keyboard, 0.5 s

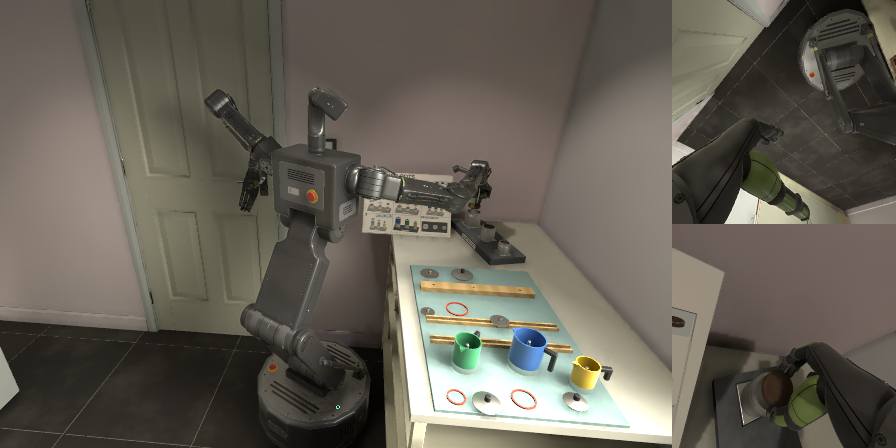R 643 652 1648, 0 100 0, 57 0 82, 50, tips 15 13 125, 24 79 125, 6 78 126, -10 40 64, -21 39 57. L -371 623 1579, -20 30 -93, 9 -94 -32, 96, tips 15 12 123, 21 -106 124, 4 -106 125, -13 -107 122, -28 -104 102. Base. Camera 785, 1 42 91, 100 -2 0

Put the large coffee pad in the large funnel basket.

R> d3 f19 s2 x4
